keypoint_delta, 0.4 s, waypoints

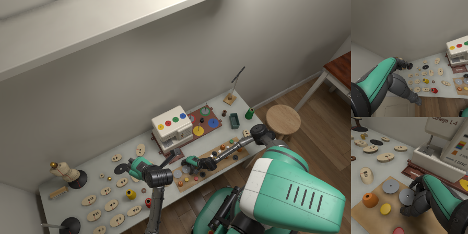R 18 1486 427, -32 91 -26, -64 -1 77, 43, tips 15 7 125, 15 87 125, 6 44 74, -10 40 66, -21 39 60. L -146 890 249, 0 100 0, 79 0 -62, 96, tips 15 12 123, 21 -106 124, 4 -106 125, -13 -107 122, -28 -104 102. Base. Camera 1507, -3 88 48, 100 4 0

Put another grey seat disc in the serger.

R501500500489499513509499489t500511500i500486500m500500500r500500500l500500500 L500500500 B500500500
